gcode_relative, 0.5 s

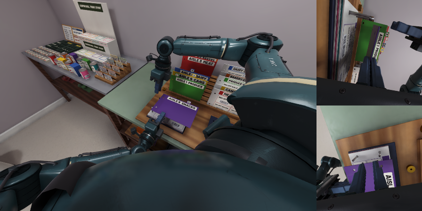R 445 -294 146, 3 16 -99, 41 -90 -14, 16. L 336 -245 84, 43 -90 0, 0 0 100, 2. Base. Head -35 49. Camera 93 -45 515, 54 -38 -75, -58 -81 0

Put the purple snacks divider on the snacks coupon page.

T1 G91 G1 X-58.0 Y-76.9 Z31.1 A-0.2 B-4.2 C-0.1 S16.0
T2 G91 G1 X20.4 Y10.5 Z-7.3 A0.0 B0.0 C0.0 S0.0
